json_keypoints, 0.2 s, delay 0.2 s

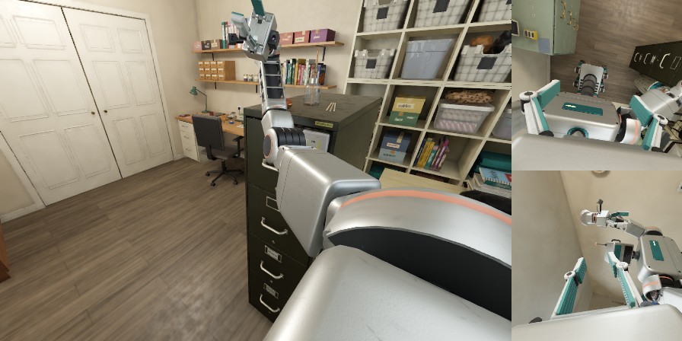R 426 -447 578, -40 87 28, 11 35 -93, 51. L 342 -26 512, 0 0 -100, 0 -100 0, 144. Camera 98 -72 469, 55 -69 -46, -78 -62 0
{"right": {"points": [474.1, -551.4, 545.3, 421.5, -459.0, 611.3, 429.6, -434.4, 545.3]}, "left": {"points": [341.7, -26.1, 631.7, 341.9, -108.3, 511.8, 341.7, 55.7, 511.6]}}

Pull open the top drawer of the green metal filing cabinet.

{"right": {"points": [496.8, -541.2, 534.7, 485.6, -419.3, 543.7, 496.6, -425.4, 493.9]}, "left": {"points": [341.7, -25.9, 631.6, 341.9, -108.0, 511.7, 341.7, 56.0, 511.5]}}
